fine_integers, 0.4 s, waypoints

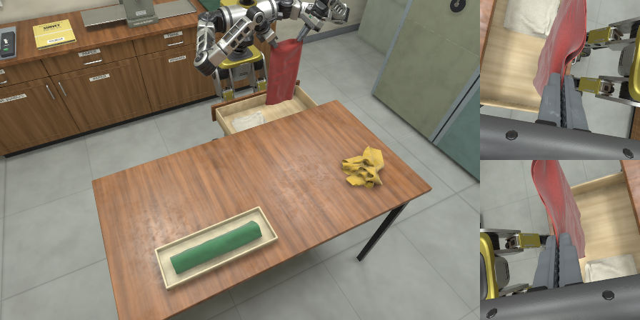R 312 14 1110, -9 59 -80, 99 0 -11, 2. L 312 153 1110, -10 -50 -86, -99 0 12, 2. Base. Camera 1453 -721 1845, -58 28 -76, 43 90 1
31211,1357,110981,-18572,-17888,-4880,224,31225,15350,110988,19124,-18484,3989,247,0,0,0

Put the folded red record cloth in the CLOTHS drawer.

30060,1658,109436,-18554,-17747,-4633,0,30092,15733,109478,19036,-18426,3734,526,-2,0,2
